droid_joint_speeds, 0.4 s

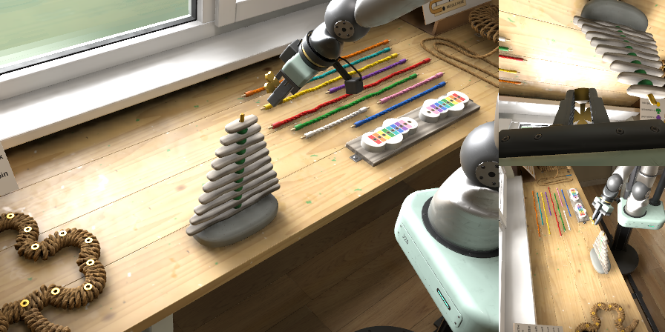R joints 44 -6 3 138 -10 19 16, 332 -270 1028, 32 -36 -87, 74 67 0, 20. Torso joints 503. Base. Camera 662 573 1617, -24 -72 -65, -96 26 7

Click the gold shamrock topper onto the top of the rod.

[1.04, -0.29, 1.53, 0.09, -1.54, -0.13, 2.30, 0.91, 0.001, 0.000, 0.000, 0.000]
